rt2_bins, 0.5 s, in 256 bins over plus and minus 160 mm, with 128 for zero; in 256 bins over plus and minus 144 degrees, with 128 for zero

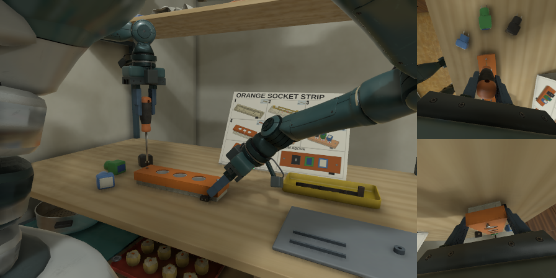R 467 -118 30, 14 66 -74, -98 20 0, 78. L 516 114 214, 0 2 -100, 86 -52 -1, 33. Base. Camera -140 -244 281, 95 24 -20, 25 -97 1

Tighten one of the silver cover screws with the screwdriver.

0 128 128 128 128 128 128 98 129 129 128 128 128 182 255 128 128 128
